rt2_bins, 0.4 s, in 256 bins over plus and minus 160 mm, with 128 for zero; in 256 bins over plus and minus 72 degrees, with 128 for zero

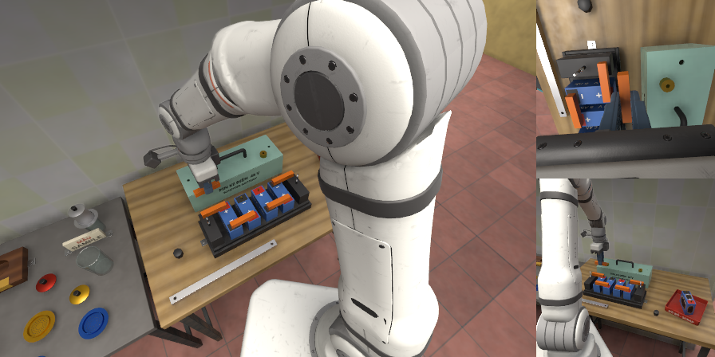R 340 367 896, 0 1 -100, 77 63 1, 13. Base. Head 8 53. Camera -2 161 1410, 60 9 -79, 14 -99 0

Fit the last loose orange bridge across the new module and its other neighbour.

0 151 63 119 128 128 128 255 128 128 128 128 128
